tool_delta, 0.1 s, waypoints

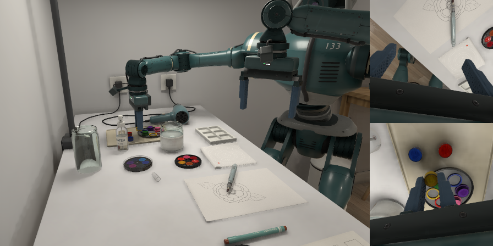R -171 327 944, -1 100 1, -37 -1 93, 21. L 197 171 623, 0 100 0, -79 0 62, 110. Base. Camera 379, 0 32 95, 100 0 0

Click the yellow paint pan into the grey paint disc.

R461496506500498500491 L500500500 B500500500
